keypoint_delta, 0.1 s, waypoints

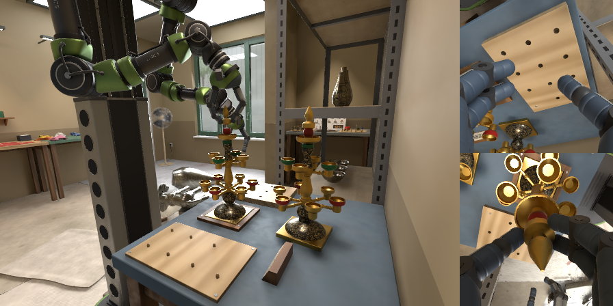R -9 23 659, 0 100 0, -99 0 12, 21, tips 0 -19 145, 12 19 146, -12 20 147. L 30 165 911, 10 98 -18, 88 0 48, 40, tips 0 29 145, 12 -28 147, -12 -28 146. Base. Camera 333, -1 19 98, 100 3 0

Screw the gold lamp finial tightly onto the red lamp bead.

R500500499486501502514501499t500511496i500491497m500490497 L500500500496500497503500502t500499500i500501500m500500500 B500500500
